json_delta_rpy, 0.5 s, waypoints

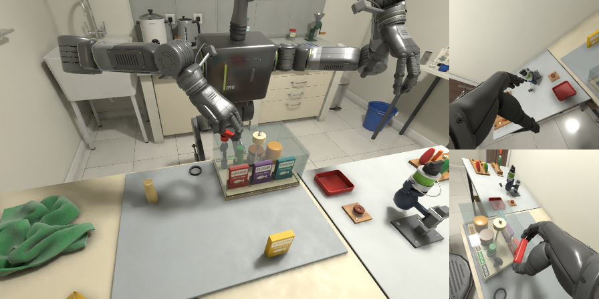R 423 -170 213, -12 18 -98, 81 58 0, 59, tips 15 8 124, 24 82 125, 7 82 125, -10 42 56, -22 42 51. L 465 274 326, 0 0 -100, -100 0 0, 96, tips 15 12 123, 21 -106 124, 4 -106 125, -13 -107 122, -28 -104 102. Base. Camera 886 -328 550, -73 25 -64, 31 95 2

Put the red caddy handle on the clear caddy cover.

{"right": {"position": {"x": 0.0, "y": 106.4, "z": 17.1}, "rotation": {"roll": 0.0, "pitch": -0.6, "yaw": 6.4}, "grip": 0.46, "thumb": {"thumb_x": 0.6, "thumb_y": 18.4, "thumb_z": -1.2}, "index": {"index_x": -0.8, "index_y": -8.2, "index_z": -0.7}, "middle": {"middle_x": -0.2, "middle_y": -9.0, "middle_z": -1.6}, "ring": {"ring_x": -0.1, "ring_y": -0.2, "ring_z": 0.2}, "little": {"little_x": 0.5, "little_y": -0.4, "little_z": 0.3}}, "left": {"position": {"x": 0.0, "y": 0.9, "z": -0.2}}}
